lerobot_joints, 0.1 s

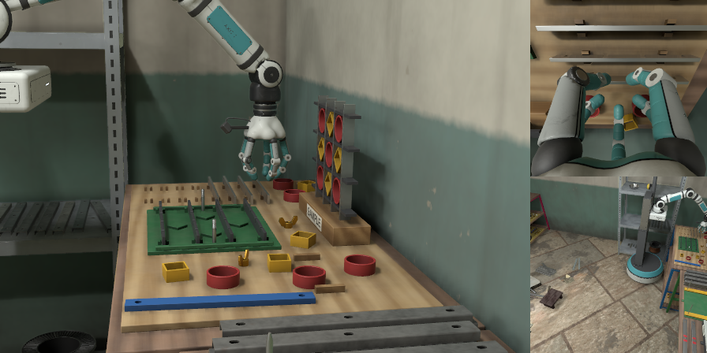R joints -12 61 74 0 45 -24, 687 130 66, -1 -1 -100, 81 59 -1, 48, tips 0 -32 146, 30 -10 147, 18 26 146, -18 26 146, -31 -10 146. Torso joints 791. Base. Camera 400 -1490 414, 17 96 -21, 98 -17 1
{"j1.pos": -11.8, "j2.pos": 60.5, "j3.pos": 74.4, "j4.pos": -0.4, "j5.pos": 45.4, "j6.pos": -24.1, "grip.pos": 30, "thumb_x.pos": 0.0, "thumb_y.pos": -32.2, "thumb_z.pos": 146.3, "index_x.pos": 30.3, "index_y.pos": -9.9, "index_z.pos": 146.8, "middle_x.pos": 18.4, "middle_y.pos": 26.1, "middle_z.pos": 146.4, "ring_x.pos": -18.5, "ring_y.pos": 25.9, "ring_z.pos": 146.5, "little_x.pos": -30.7, "little_y.pos": -10.2, "little_z.pos": 146.2, "t1.pos": 790.8, "forward.pos": 0.0, "left.pos": 0.0, "turn_left.pos": 0.0}

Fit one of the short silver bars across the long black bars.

{"j1.pos": -12.3, "j2.pos": 61.7, "j3.pos": 73.2, "j4.pos": -0.1, "j5.pos": 45.2, "j6.pos": -23.7, "grip.pos": 30, "thumb_x.pos": 0.0, "thumb_y.pos": -31.8, "thumb_z.pos": 145.7, "index_x.pos": 30.2, "index_y.pos": -9.8, "index_z.pos": 146.9, "middle_x.pos": 18.4, "middle_y.pos": 26.1, "middle_z.pos": 146.5, "ring_x.pos": -18.9, "ring_y.pos": 25.4, "ring_z.pos": 146.6, "little_x.pos": -31.1, "little_y.pos": -10.1, "little_z.pos": 146.3, "t1.pos": 790.9, "forward.pos": 0.0, "left.pos": -0.1, "turn_left.pos": 0.0}
